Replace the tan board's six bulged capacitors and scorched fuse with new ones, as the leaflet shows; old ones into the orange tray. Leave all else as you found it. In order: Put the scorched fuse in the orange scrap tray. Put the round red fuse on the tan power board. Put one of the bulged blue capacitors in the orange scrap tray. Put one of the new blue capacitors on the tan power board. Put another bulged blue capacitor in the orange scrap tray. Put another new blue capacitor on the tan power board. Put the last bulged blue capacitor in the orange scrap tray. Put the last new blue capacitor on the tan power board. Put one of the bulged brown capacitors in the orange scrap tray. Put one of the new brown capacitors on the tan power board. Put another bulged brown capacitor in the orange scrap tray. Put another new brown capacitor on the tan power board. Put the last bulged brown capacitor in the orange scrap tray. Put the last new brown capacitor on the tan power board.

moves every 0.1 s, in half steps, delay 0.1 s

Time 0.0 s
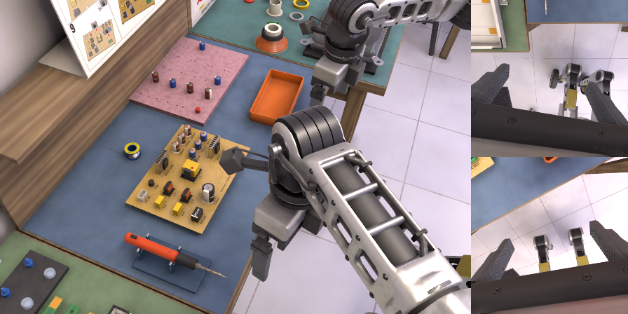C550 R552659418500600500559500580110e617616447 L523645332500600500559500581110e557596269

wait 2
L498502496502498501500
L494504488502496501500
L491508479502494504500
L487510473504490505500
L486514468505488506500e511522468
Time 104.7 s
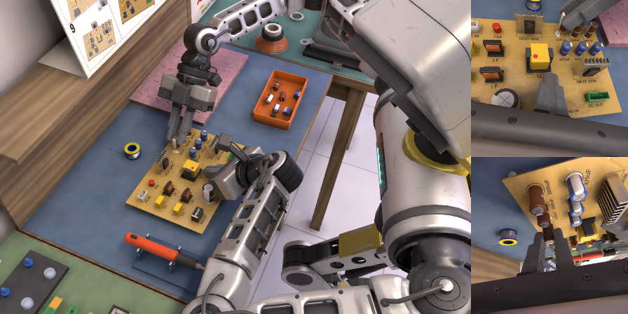C550 R474686415476579444592500460014e549631483 L492690400440563549563500578000e498659306

R499514502
R500510500
hold
hold
R499510502
R499516502
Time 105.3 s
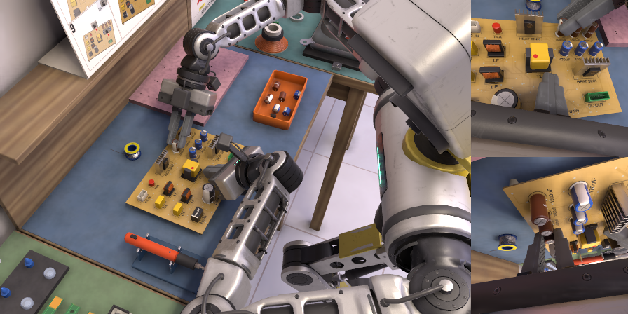C550 R474687415475579444592500460014e549632483 L492690400440563549563500578000e498659306

R499522502
R499528502
hold
R499526502
hold
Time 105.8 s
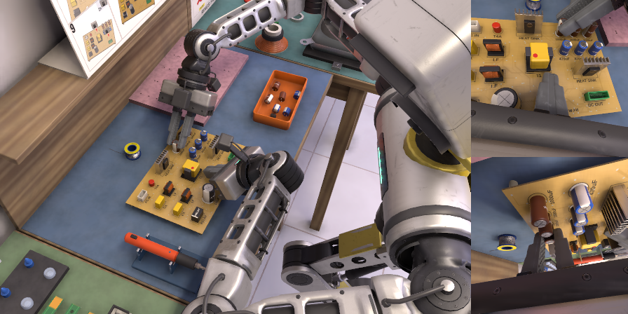C550 R474688415475578443592501460014e549633483 L492690400439563549563500578000e498659306

hold
R499520502
R499512502
R499506502
R499500502
R499498502
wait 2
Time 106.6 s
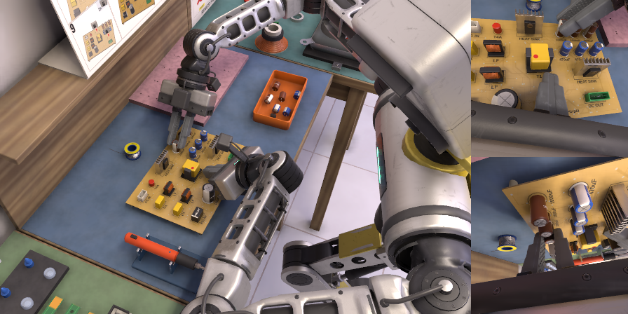C550 R474688415475579443592500460014e549632483 L492690400440563549563500578000e498659306

R499498502500500500512
hold
hold
hold
R500492500 L500506497
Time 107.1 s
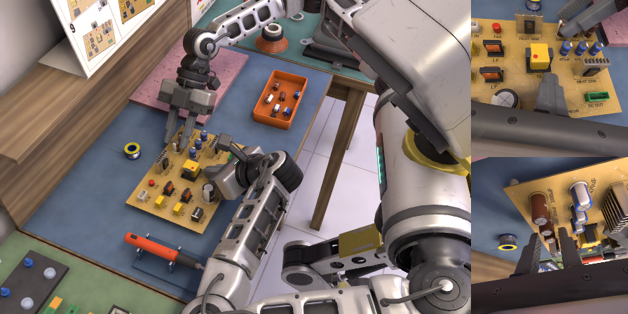C550 R474687415475579443592500460026e549632483 L492690400440563549563500578000e498659306

R500472500 L500490497
R503454500505492496500 L502462497
R513444499513478495500 L508432496e491458506
R520446497522466494524 L511420491500500500540
R526458499530456492500 L514420488500500500540
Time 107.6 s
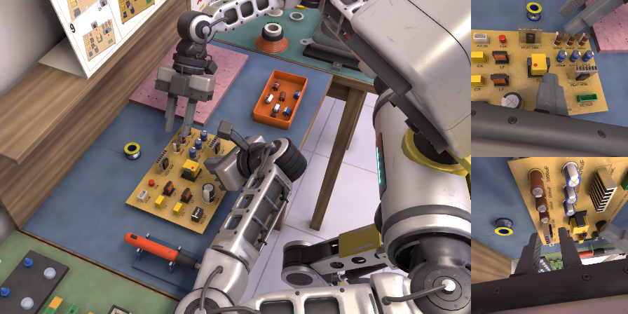C550 R477675415486584448597500474047e546626481 L493677398440564548563500578000e497652306

R527466500535450496500 L514434488498500499540
R527468500536448498500e467458464 L510452493500500500519
R524468500536448501500e472456463 L507472497500500500500
R523468502535448503500e478458465
R520468502534450507500
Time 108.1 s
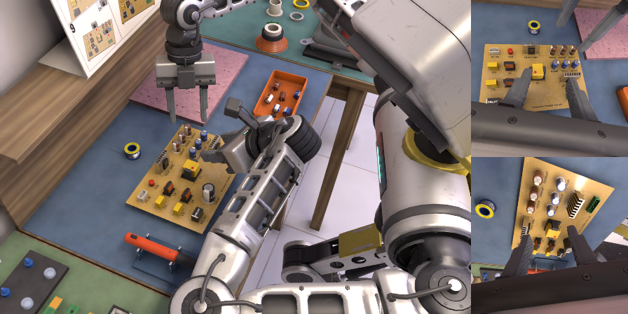C550 R484666415505597477597501523050e539615471 L496666396441564548563500578050e496646307

R519468501532452511500
R516474502527458510500
R510480500519470508500
R504488501511484505500
hold
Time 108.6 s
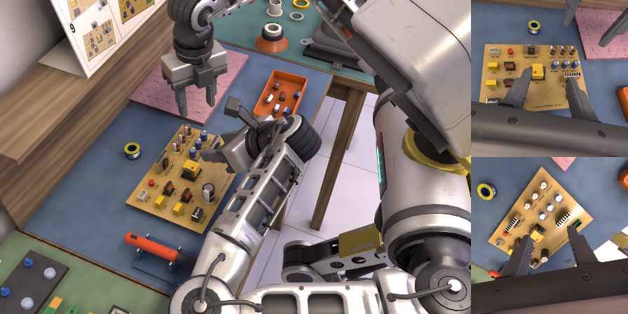C550 R487659416500600500585500553050e538609467 L496666396441564548563500578050e496646307

hold
R500502500500500500500
hold
hold
hold
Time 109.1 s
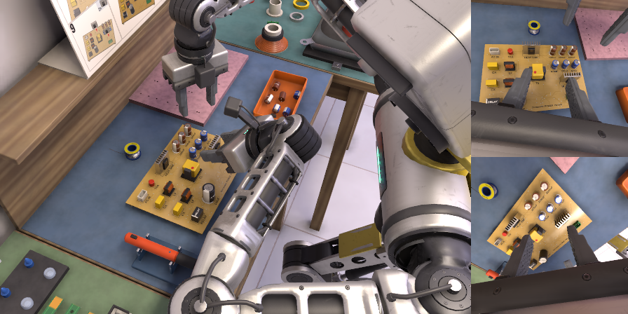C550 R487659416500600500585500553050e538609467 L496666396441564548563500578050e496646307

hold
hold
hold
hold
hold
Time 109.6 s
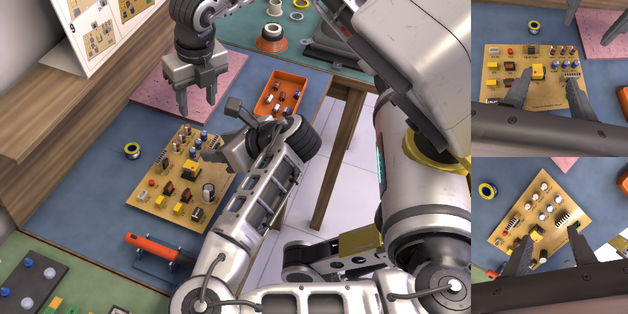C550 R487659416500600500585500553050e538609467 L496666396441564548563500578050e496646307

done
